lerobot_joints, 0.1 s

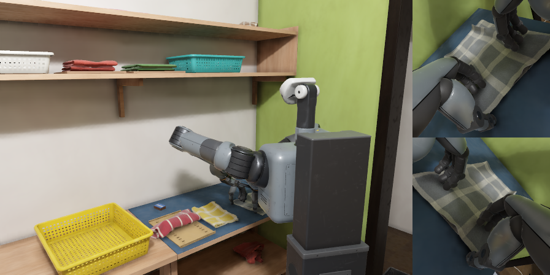R joints 95 24 -99 100 -114 91 -40, 434 20 22, 1 0 -100, 76 -65 1, 50, tips 17 13 123, 27 80 125, 6 80 125, -16 80 121. L joints 90 62 -109 108 113 -21 -27, 545 95 20, 0 -1 -100, -32 95 -1, 50, tips 17 -14 124, 27 -80 124, 6 -80 125, -16 -80 121. Torso joints 606. Base. Camera -868 504 663, 96 -17 -20, -18 -98 -2
{"right_j1.pos": 95.0, "right_j2.pos": 24.2, "right_j3.pos": -99.3, "right_j4.pos": 100.2, "right_j5.pos": -114.1, "right_j6.pos": 90.9, "right_j7.pos": -40.3, "right_grip.pos": 52, "right_thumb_x.pos": 16.7, "right_thumb_y.pos": 13.5, "right_thumb_z.pos": 123.4, "right_index_x.pos": 26.6, "right_index_y.pos": 80.1, "right_index_z.pos": 124.9, "right_middle_x.pos": 5.6, "right_middle_y.pos": 80.1, "right_middle_z.pos": 124.7, "right_ring_x.pos": -15.5, "right_ring_y.pos": 79.9, "right_ring_z.pos": 120.7, "left_j1.pos": 90.5, "left_j2.pos": 62.2, "left_j3.pos": -109.2, "left_j4.pos": 108.2, "left_j5.pos": 112.6, "left_j6.pos": -21.0, "left_j7.pos": -26.7, "left_grip.pos": 52, "left_thumb_x.pos": 16.7, "left_thumb_y.pos": -13.6, "left_thumb_z.pos": 123.6, "left_index_x.pos": 26.6, "left_index_y.pos": -79.8, "left_index_z.pos": 124.2, "left_middle_x.pos": 5.6, "left_middle_y.pos": -79.8, "left_middle_z.pos": 124.6, "left_ring_x.pos": -15.5, "left_ring_y.pos": -80.0, "left_ring_z.pos": 121.0, "t1.pos": 605.8, "forward.pos": 0.0, "left.pos": 0.0, "turn_left.pos": 0.0}

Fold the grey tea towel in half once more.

{"right_j1.pos": 94.9, "right_j2.pos": 24.1, "right_j3.pos": -99.4, "right_j4.pos": 100.1, "right_j5.pos": -114.2, "right_j6.pos": 90.9, "right_j7.pos": -40.2, "right_grip.pos": 52, "right_thumb_x.pos": 16.8, "right_thumb_y.pos": 13.2, "right_thumb_z.pos": 123.4, "right_index_x.pos": 26.1, "right_index_y.pos": 80.4, "right_index_z.pos": 124.9, "right_middle_x.pos": 5.6, "right_middle_y.pos": 80.2, "right_middle_z.pos": 124.6, "right_ring_x.pos": -15.1, "right_ring_y.pos": 80.2, "right_ring_z.pos": 120.8, "left_j1.pos": 90.5, "left_j2.pos": 62.2, "left_j3.pos": -109.2, "left_j4.pos": 108.2, "left_j5.pos": 112.6, "left_j6.pos": -21.1, "left_j7.pos": -26.7, "left_grip.pos": 52, "left_thumb_x.pos": 16.8, "left_thumb_y.pos": -13.3, "left_thumb_z.pos": 123.6, "left_index_x.pos": 26.1, "left_index_y.pos": -80.0, "left_index_z.pos": 124.2, "left_middle_x.pos": 5.6, "left_middle_y.pos": -79.9, "left_middle_z.pos": 124.5, "left_ring_x.pos": -15.1, "left_ring_y.pos": -80.3, "left_ring_z.pos": 121.0, "t1.pos": 605.7, "forward.pos": 0.1, "left.pos": 0.0, "turn_left.pos": 0.0}
